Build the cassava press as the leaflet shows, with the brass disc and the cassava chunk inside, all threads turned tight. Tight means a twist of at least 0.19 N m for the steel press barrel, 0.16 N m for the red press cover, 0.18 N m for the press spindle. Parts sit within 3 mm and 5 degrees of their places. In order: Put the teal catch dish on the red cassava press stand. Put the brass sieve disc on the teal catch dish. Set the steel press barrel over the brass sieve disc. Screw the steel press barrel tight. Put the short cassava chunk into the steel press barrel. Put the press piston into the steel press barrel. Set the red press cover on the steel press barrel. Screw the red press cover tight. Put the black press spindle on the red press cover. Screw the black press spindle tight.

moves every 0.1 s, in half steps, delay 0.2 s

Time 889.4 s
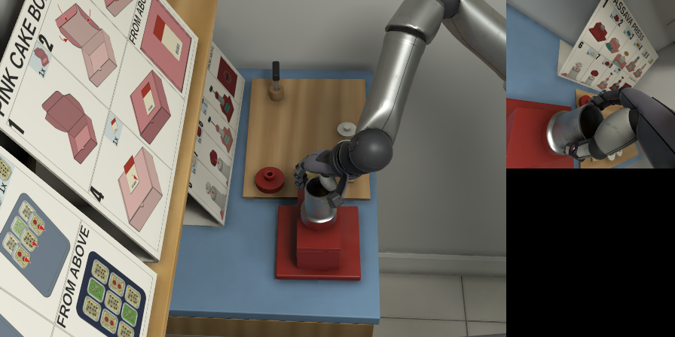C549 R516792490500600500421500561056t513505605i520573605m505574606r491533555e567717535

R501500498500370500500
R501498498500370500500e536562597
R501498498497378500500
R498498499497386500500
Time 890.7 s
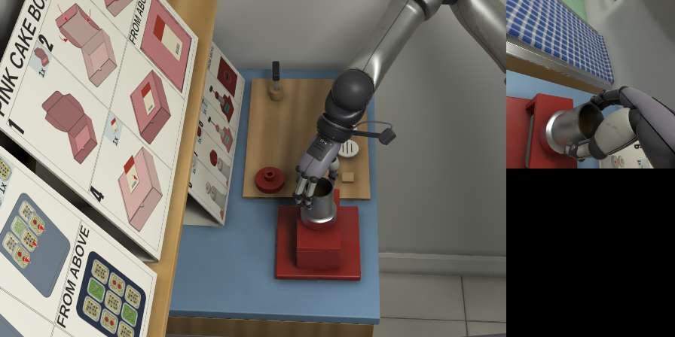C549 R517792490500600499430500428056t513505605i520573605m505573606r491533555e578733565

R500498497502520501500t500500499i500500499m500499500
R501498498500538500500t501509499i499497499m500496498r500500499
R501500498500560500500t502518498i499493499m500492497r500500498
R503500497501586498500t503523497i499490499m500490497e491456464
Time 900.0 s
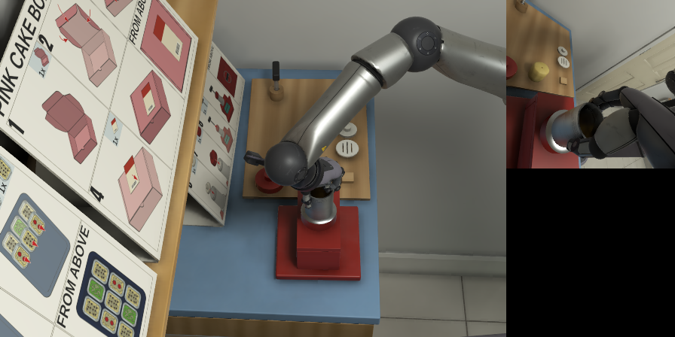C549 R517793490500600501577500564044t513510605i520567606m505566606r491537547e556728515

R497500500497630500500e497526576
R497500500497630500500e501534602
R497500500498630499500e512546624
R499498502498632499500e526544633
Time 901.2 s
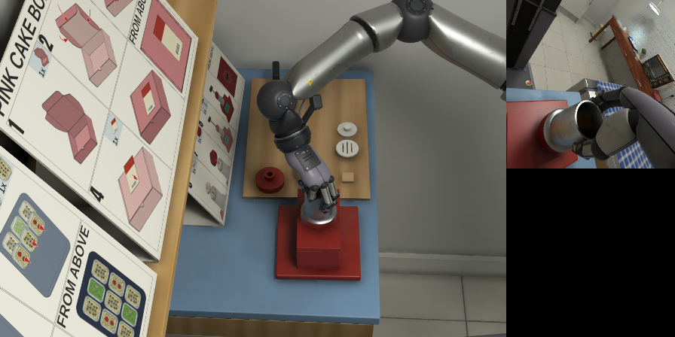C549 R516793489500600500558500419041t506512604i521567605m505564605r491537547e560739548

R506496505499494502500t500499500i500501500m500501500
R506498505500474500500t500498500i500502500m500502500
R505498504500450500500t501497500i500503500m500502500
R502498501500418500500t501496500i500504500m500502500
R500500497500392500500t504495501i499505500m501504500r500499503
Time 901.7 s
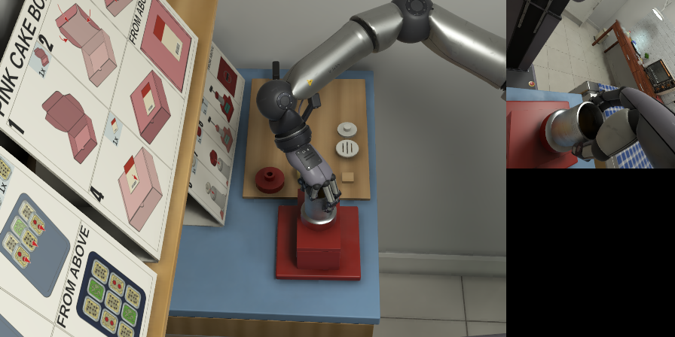C549 R516793490500600500562500421046t505510604i521569606m504568605r491537547e560740547

R500500497500374500500t505496501i499503500m501504500r500499504
R503498497498370499500t506499501i499500500r500499504
R503490497498392499500m501501500r500499504
R504478495501418498500r500499504
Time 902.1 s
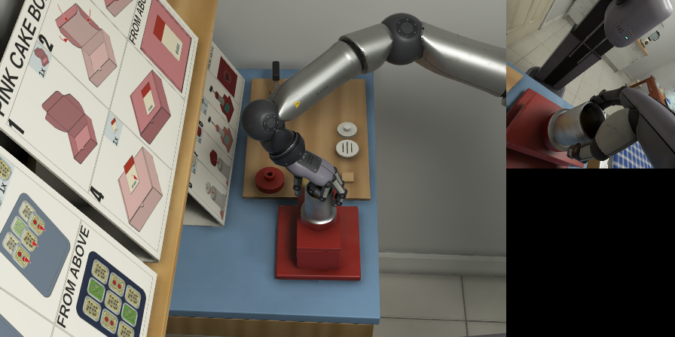C549 R516793491500600500597501476056t509505604i520574606m505573606r491536550e554741535

R503466497502440501500m500499500e503466461
R502460501502450501500t501500500r500499502e511448465
R494476526500456500500e512454482
R485498555500460500500e510470503
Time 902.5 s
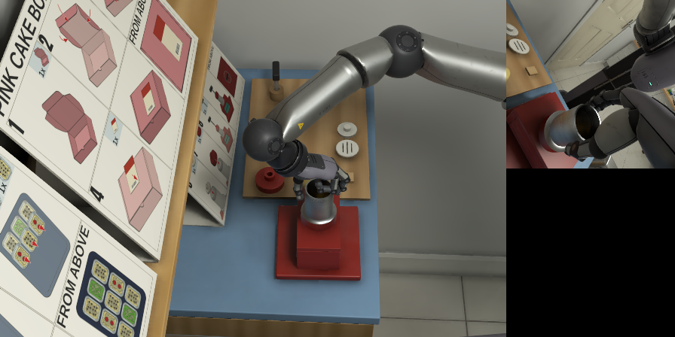C549 R516790490500600500597500526055t512506605i520573606m505573606r491534554e552740525

R476530586500460500500r500500501e510482519
R472550604500458500500e510488526
R473564608500454500500
R478570609502454501500
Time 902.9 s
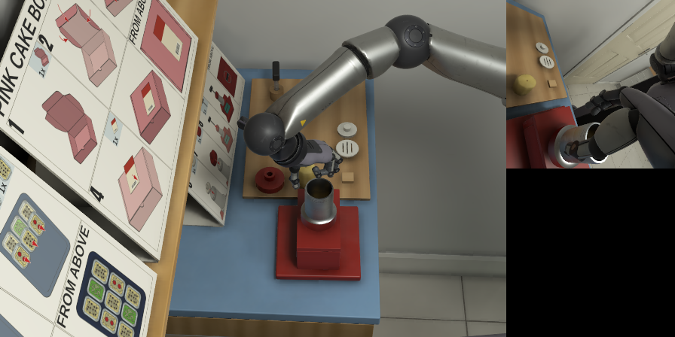C549 R514789498500600500589500546055t512506605i520573606m505573606r491534555e554734524

R486574605502454501500
R494576601502456501500
R509566580500460500500
R521554556500468500500
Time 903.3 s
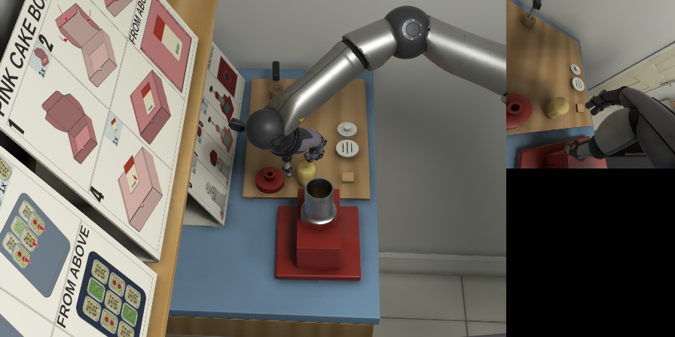C549 R510803519500600500571500570055t512506605i520573606m505573606r491534556e556734531

R521532528500480500500
R514514511
hold
hold
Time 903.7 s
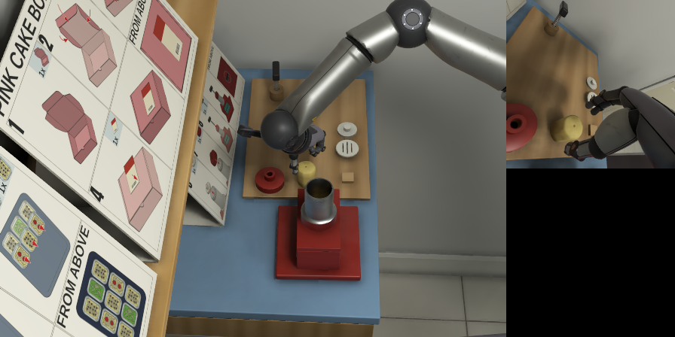C549 R512812528501600500558500582055t512506605i520573606m505573606r491534556e558736539

hold
hold
hold
R500498497
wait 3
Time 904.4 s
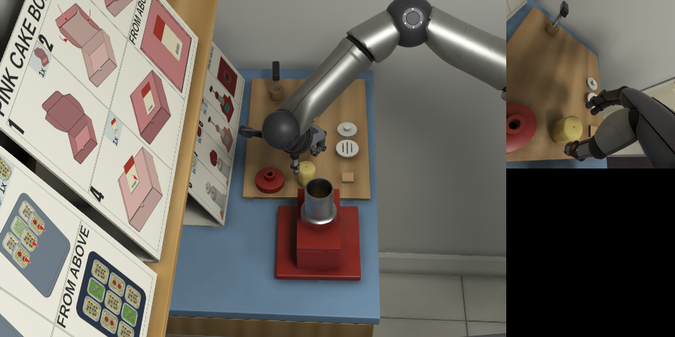C549 R512812529500600500557500582055t512506605i520573606m505573606r491534556e558736540

R503512497
R504528498
R504538498
R503536500
R501524498
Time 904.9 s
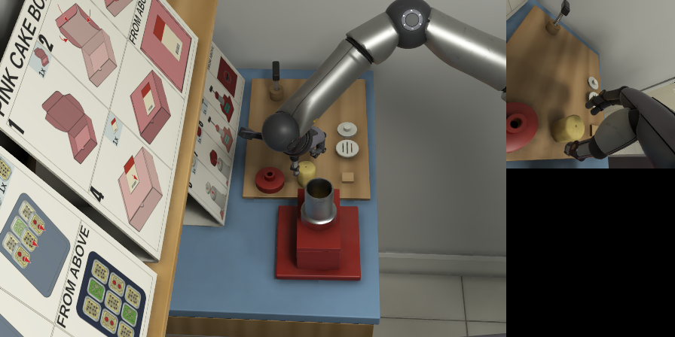C549 R512814529500600500557500582055t512506605i520573606m505573606r491534556e557737540

hold
hold
hold
Rt500503500i500497500m500496500
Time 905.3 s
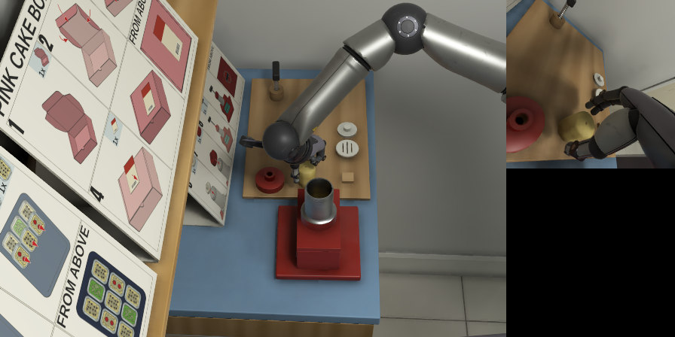C549 R512819529501600500557500582055t512506605i520573606m505573606r491534556e556739539

Rt500510500i500489500m500488500
Rt500510500i500489500m500488500
Rt500510500i500489500m500487500
Rt500510500m500494500
Rt500498500i500494500m500500499
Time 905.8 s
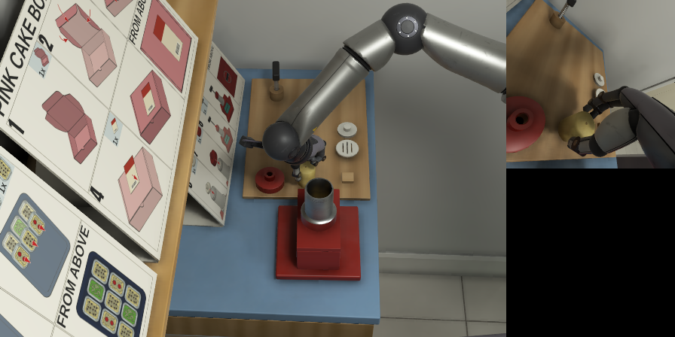C549 R512819529500600500557500582039t512513605i520565606m505564606r491534556e556739539

Rt500503499i500498499m500497498
Rt501508498i499496499m500495498r500500498
Rt501508498i499499499m500496499
R501492498t501508499i499497500m500496500r500500497
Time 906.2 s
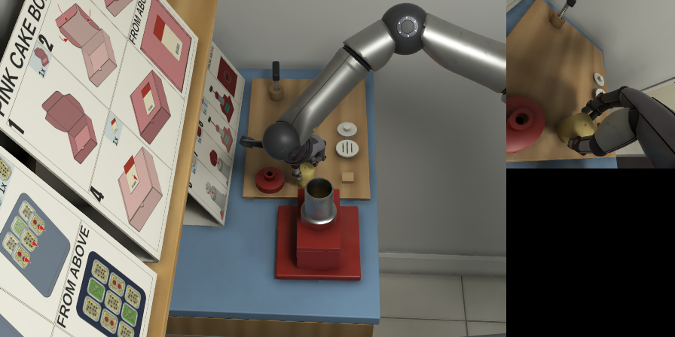C549 R512819529500600500557500582034t512513605i520560606m505560605r491534556e556739539

R501484498m500496499
R503472497i500496499r500500498
R503462497t500507499r500500498
R504438495500492503500
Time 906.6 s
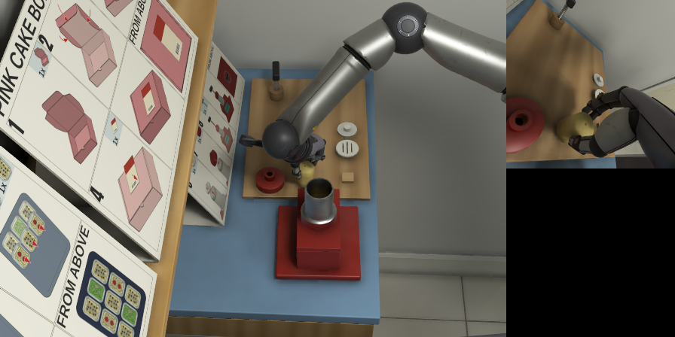C549 R512818529501600500557500582033t513515604i520560606m505560606r491534553e557739539

R503414490502482501500r500500498
R506390477500472500500
R506378461500466500500t500508499m500496499r500501498
R509374442500464500500t500509499m500495499e530426476
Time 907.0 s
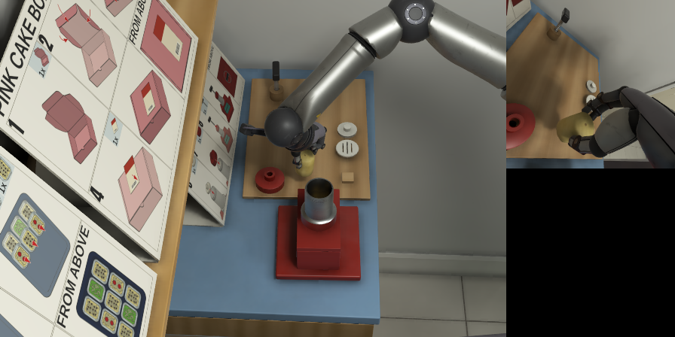C549 R512807528500600500552500585033t513514605i520560605m505559605r491534551e559734540

R510378428500462500500t500510499i499496500r500501498e530424457
R513388412501462498500e530424439
R513400399500462500500r500501498e527434429
R515416388500464500500e521448424
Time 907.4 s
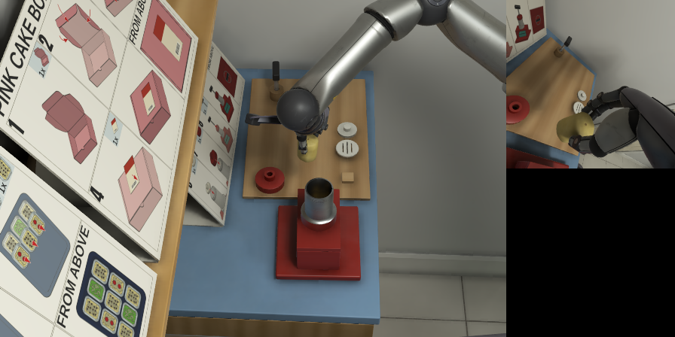C549 R513786518500600500533500594032t513515605i520560605m505559606r491535549e564722537

R515434381500464500500e522456417
R515464391500468500500e514472423
R513492409500472500500
R509512442
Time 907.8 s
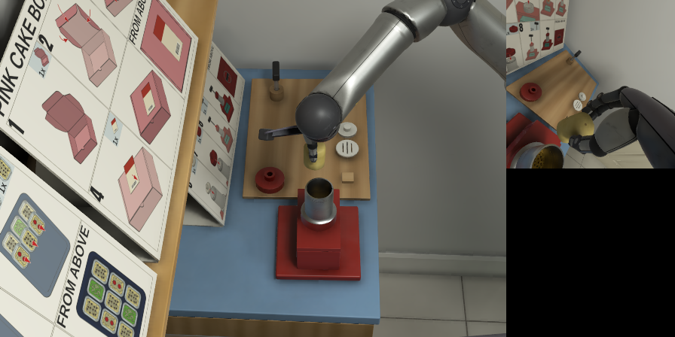C549 R515773502500600500514500599032t512515605i520560606m505560606r491536547e568712525

R504518473500492500500
hold
hold
hold
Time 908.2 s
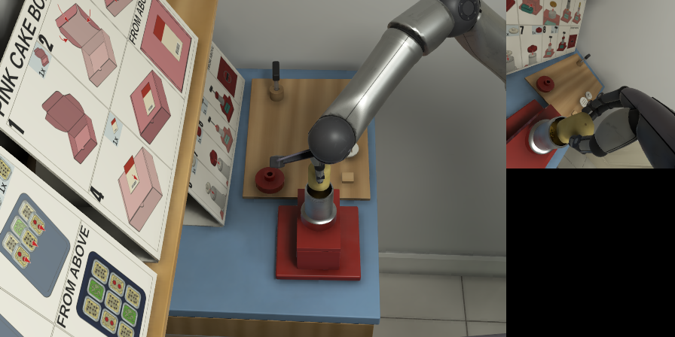C549 R517774490500600500502500600032t512515605i520560606m505560606r491536547e569710517

hold
R503506503
R503516505
R503526505
R500532503
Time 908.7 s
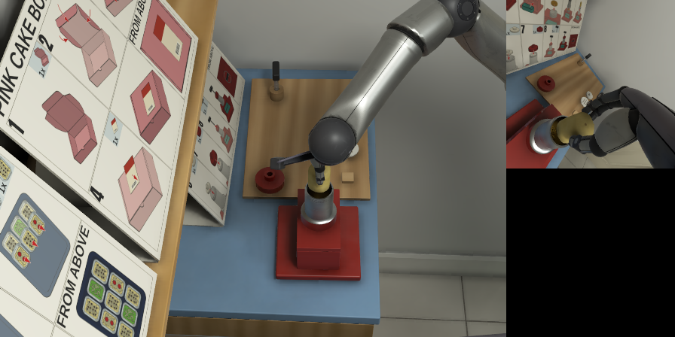C549 R517775490500600500502500600032t512515605i520560606m505560606r491536547e569711517

R500536500
R501538498
R501532498
R503524500
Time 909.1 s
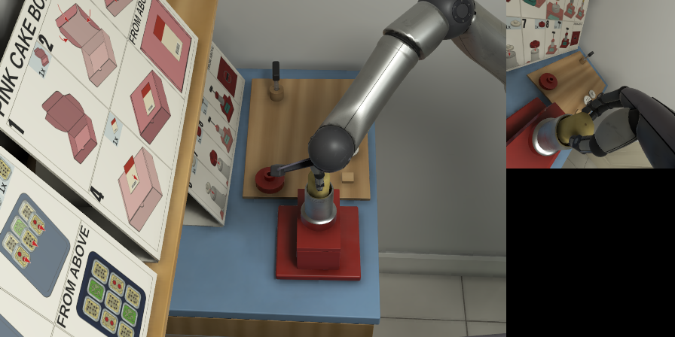C549 R517781491500600500502500600032t512515605i520560606m505560606r491536547e567712517

R503516500
R504510498
hold
hold
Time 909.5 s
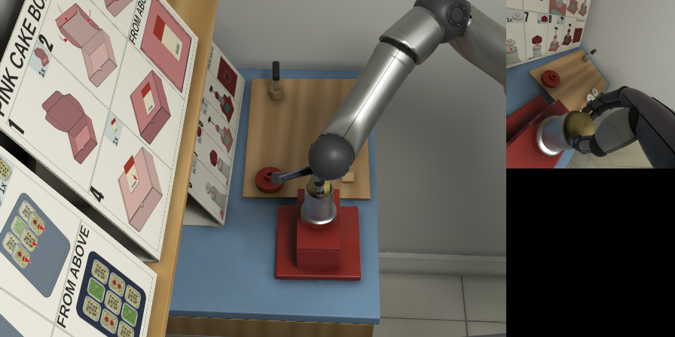C549 R517785491500600500502500600032t512515605i520560606m505560606r491536547e566714517

R501498498
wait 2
Rt500505499i500498499m500497499
Rt500499500i500499500m500499500
R501498498t500498500i500502500m500502500
Rt500498500i500503500m500503500
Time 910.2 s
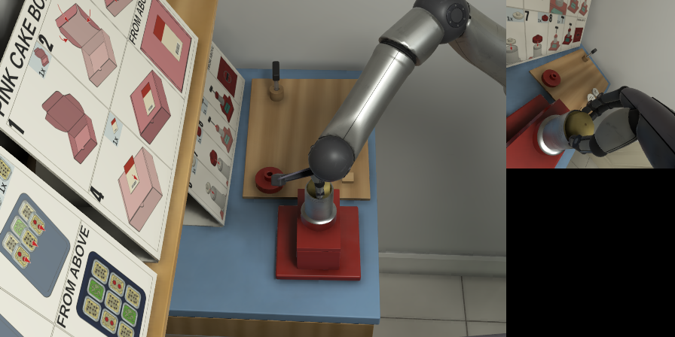C549 R517786491500600500502500600032t512515605i520560606m505560606r491536547e565714517

Rt500497500i500505500m500505500
Rt500496500i500506500m500506500r500499502
Rt500499500r500499504
Rt500501500r500499504
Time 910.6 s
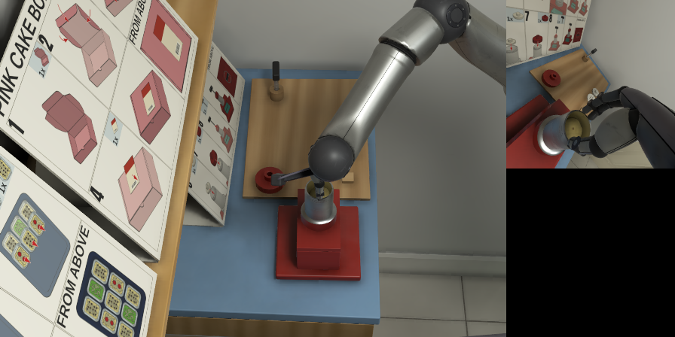C549 R517786491500600500502500600038t512512605i520563606m505562606r491536547e565714517

Rr500499505
Ri500500499r500499504
R501496498r500499504
R501494498
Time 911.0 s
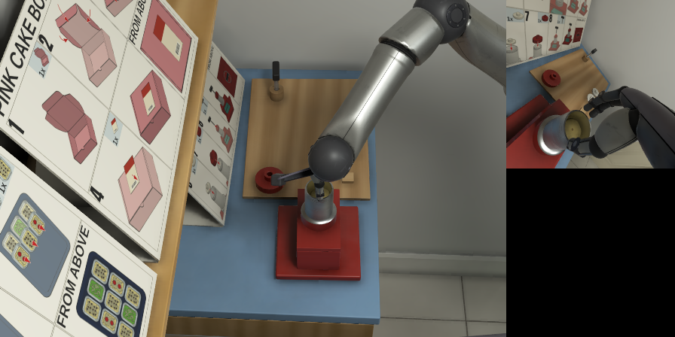C549 R517786491500600500502500600044t512511605i520567606m505567606r491535551e565714517

R501488498
R503482500
R503482500
hold
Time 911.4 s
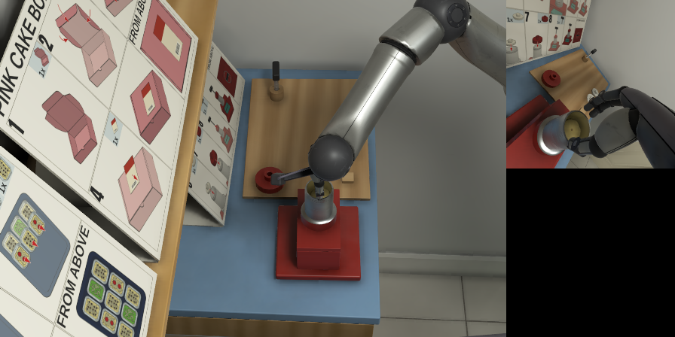C549 R517785491500600500502500600043t512512605i520567605m505567606r491534555e566714517

R501494498
hold
hold
hold
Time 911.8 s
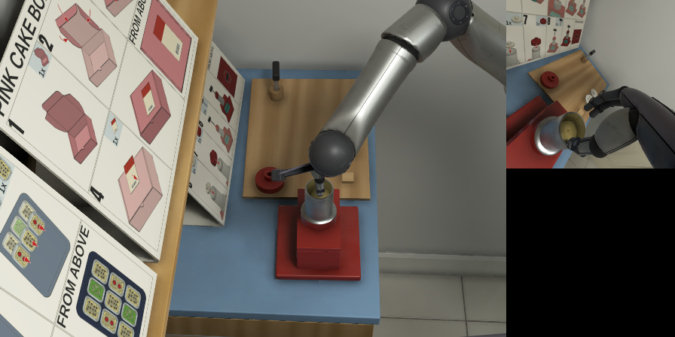C549 R517783491500600500502500600043t512512605i520567605m505567606r491534555e566713517

R506490515500496500500t500505500i500496501m500494500
R510486535500490500500
R519492568500484500500i500495500m500494499
R526508591500480500500t500505500i500494500m500495500
R529526609500476500500t500505500i500494500m500496500
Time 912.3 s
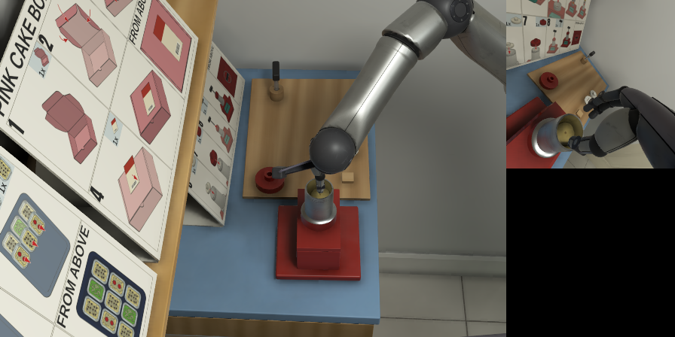C549 R517782493500600500500500600037t512515605i520565606m505563606r491534555e567712519

R531538616500474500500t500501500i500499500m500499500
R531546616500474500500t500506499i500497499m500496499r500500499
R534550613500474500500t500502500i500499500m500499500r500500501
R532554612500474500500
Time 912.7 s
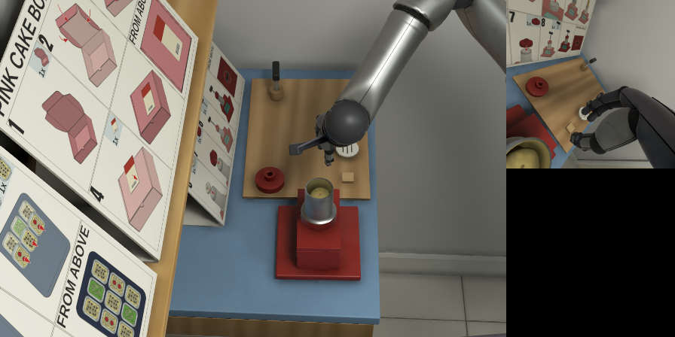C549 R521785510500600500487500599027t513519605i520559606m505558606r491534555e574710535

R533556610500472500500r500500501
R532558609500472500500e557530588
R530560608501472498500e559536582
R530564605503474500500
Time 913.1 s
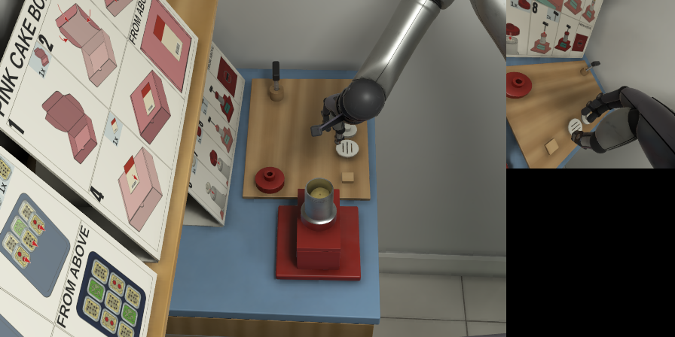C549 R527794530500600499471501596024t513521605i520558606m505557606r491534556e582713553

R528568604502474501500
R528572598502474501500
R526574588500474500500e547532544
R521568566501478498500e520512517
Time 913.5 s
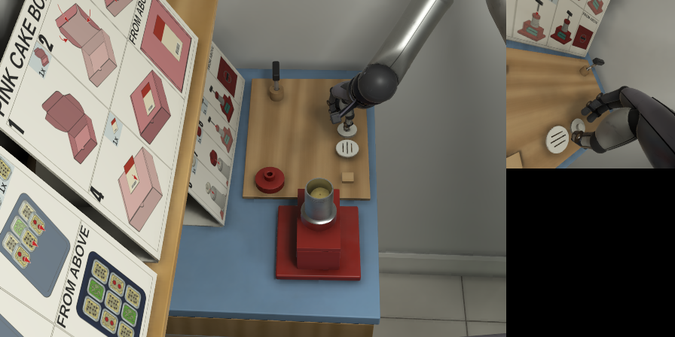C549 R532805549500600500456500590024t513521605i520558606m505557606r491534556e593720567

R514558546500484500500e498498499
R507536524e491494492
R502516510502496501500
hold
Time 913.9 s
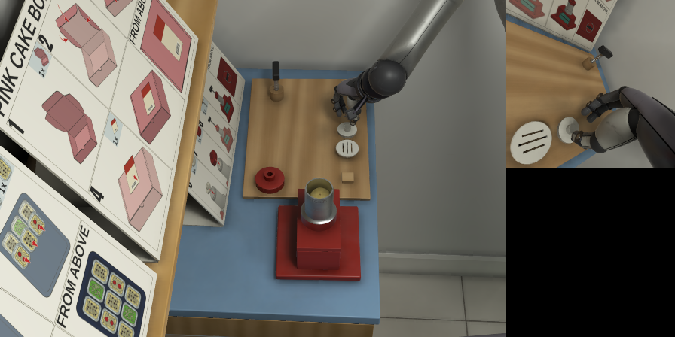C549 R535817562500600499444501583024t513521605i520558606m505557606r491534556e598724572

hold
R501498498
R501500498
R501512498e487500494
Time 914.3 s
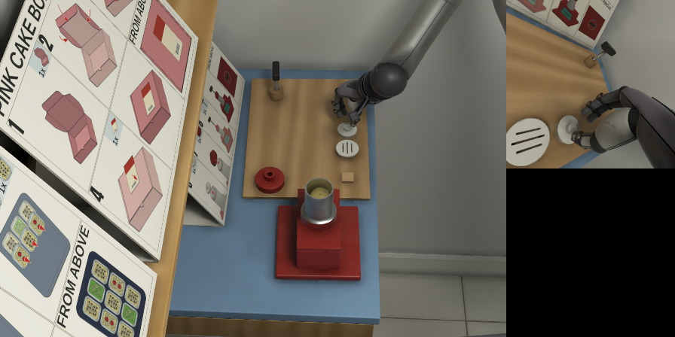C549 R536819564500600500442500582024t513521605i520558606m505557606r491534556e597723571

R501526498e473500488
R498534499
R498534499
R498522499
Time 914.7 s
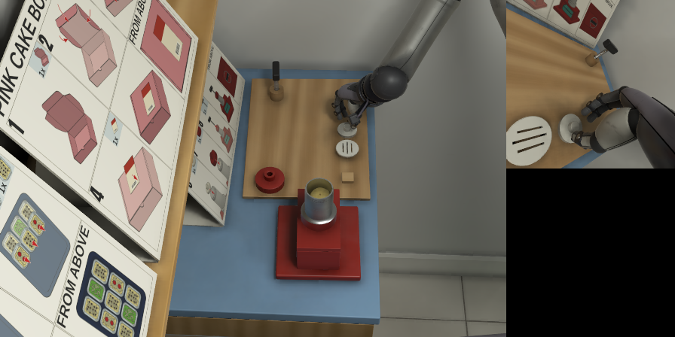C549 R536822564500600500442500582024t513521605i520558606m505557606r491534556e595723570

R501510498500502500500
hold
hold
hold
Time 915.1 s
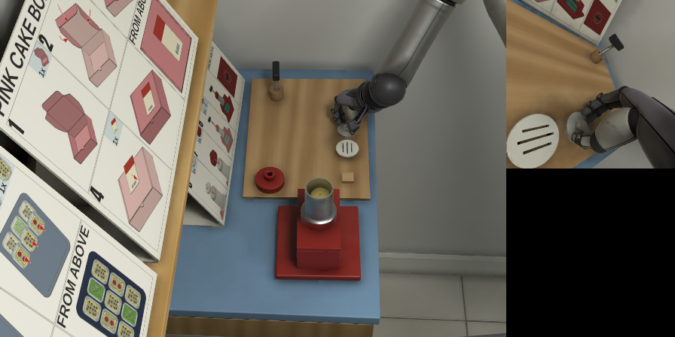C549 R536826564500600500443500582024t513521605i520558606m505557606r491534556e592725570

R501500498t500506500i500494500m500494500
R501498498
Ri500494500
Rt500506500i500494500m500494500
Rt500506500i500494500m500494500
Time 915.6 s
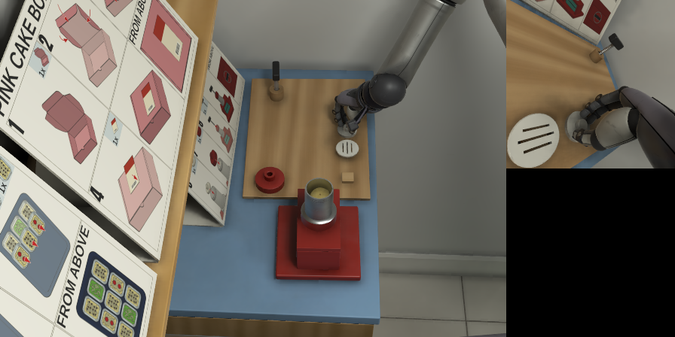C549 R536826564500600500443500582017t513524605i520554606m505553606r491534556e592725570

Rt500502500m500494500
R500500497t500505498i499497498m500498498r500500499
Rt501510496i499496498m500497497r500500498
Rt501512496r500500497
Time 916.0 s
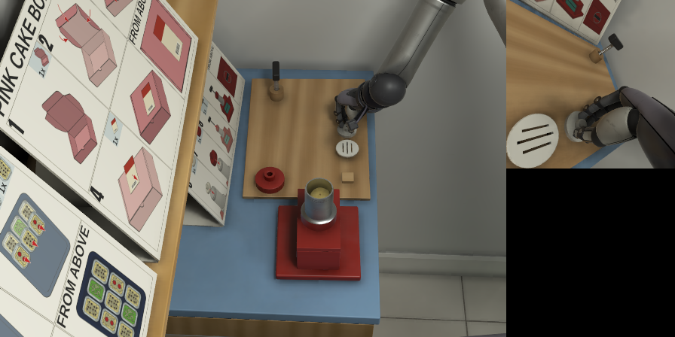C549 R536825564500600500443500582010t512526606i521549606m505549607r491534556e592725570

R501496498i499495498m500496498
R501492498r500500498
R501486498r500500498
R500476497
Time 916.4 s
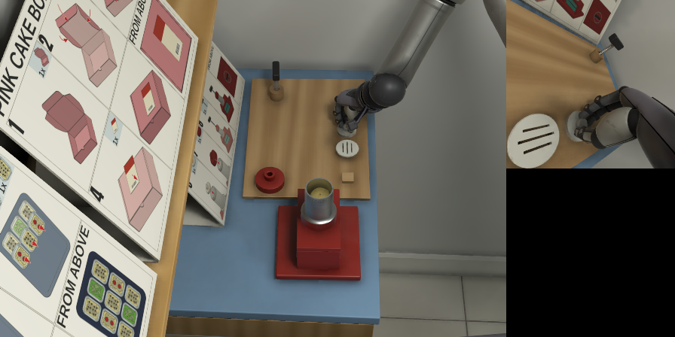C549 R536825564500600500443500582009t512528605i520549605m505550605r491534553e592725570

R498464496500498500500r500500498
R494450479500494500500
R490436458500488500500i499495499r500500498
R483426432500482500500e511456470
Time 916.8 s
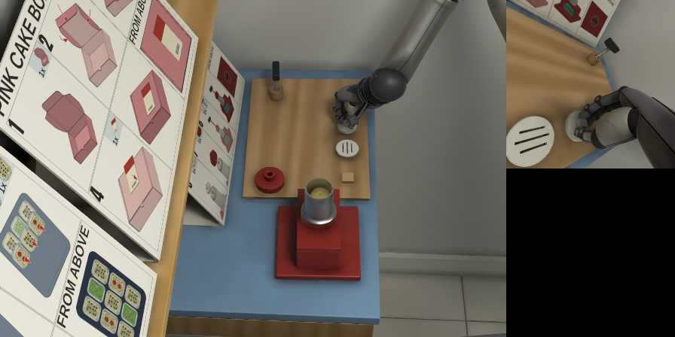C549 R535821563500600500443500582009t512528605i520549605m505549605r491534551e594722569

R479422415500478500500r500501498e510456466
R476422403500476500500e502460463
R475424399500476500500e497462459
R474426396500476500500r500501499e493464458
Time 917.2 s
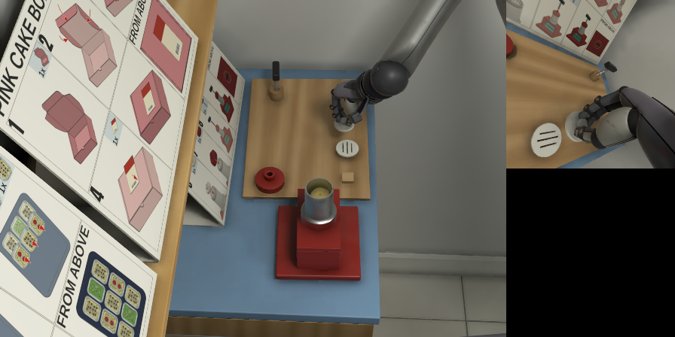C549 R533809552500600500434500576009t512528605i520549606m505550605r491534549e596715564

R474430396500476500500e490468458
R473432395500476500500e489470457
R473434395500476500500
R473436392500476500500
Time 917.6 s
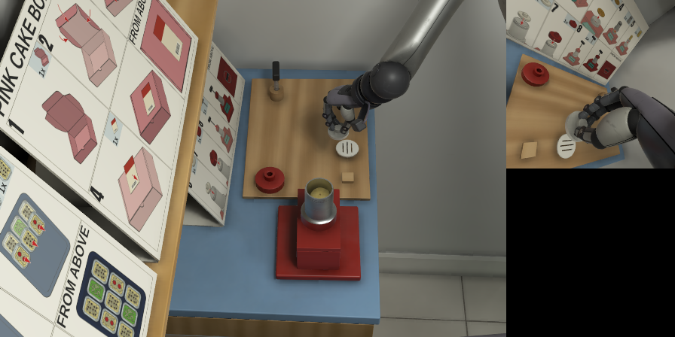C549 R528797535500600500424500565009t512528605i520549606m505550605r491535548e595708557

R474436390498476499500
R474440387498476499500
R474444387498476499500
R472452386500478500500
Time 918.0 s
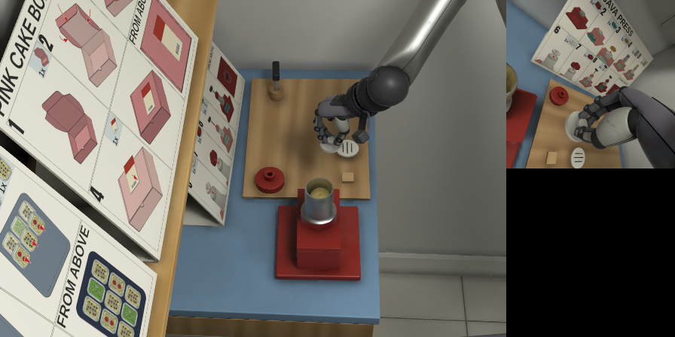C549 R523786517500600500416500554009t512528605i520549606m505550605r491535548e592704549

R472462386500478500500
R476484403499480502500
R481506425499482502500
R490520455
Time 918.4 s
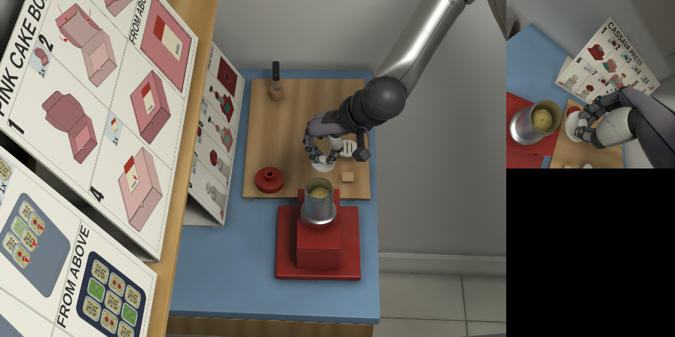C549 R518778498500600501410500543009t512528605i520549606m505550605r491535548e587701539

R495520481
R499512494
Rt502510497i499494498r500501499
hold
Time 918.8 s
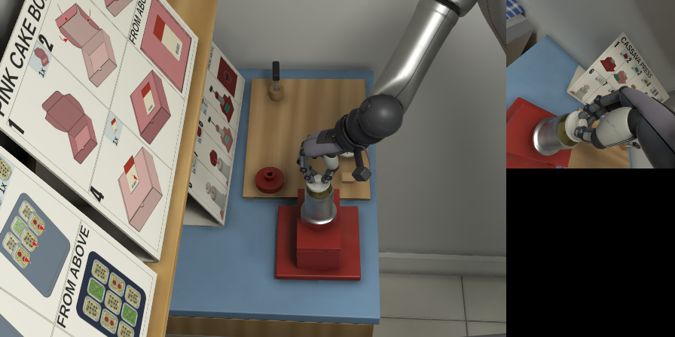C549 R516780490500600500407500537009t512528605i520549606m505550605r491535548e582702533

hold
R504504498
R504510498
R504514498
